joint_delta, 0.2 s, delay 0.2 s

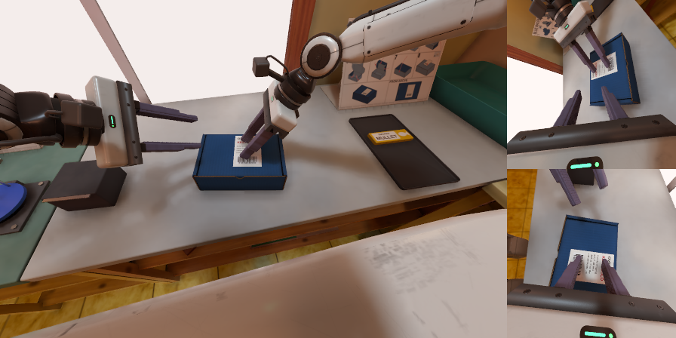R joints -53 142 45 111 131 -34 -33, 461 -73 91, 13 51 -85, 97 -23 1, 50. L joints 115 57 -112 128 -94 30 -33, 458 50 168, 42 -68 -60, -78 7 -62, 50. Torso joints 330. Base. Head -14 54. Camera 140 -17 430, 57 -14 -81, -23 -97 0

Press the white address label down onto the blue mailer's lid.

R516495498501522486488500 L500500500501499500501500 B500500500 E499500
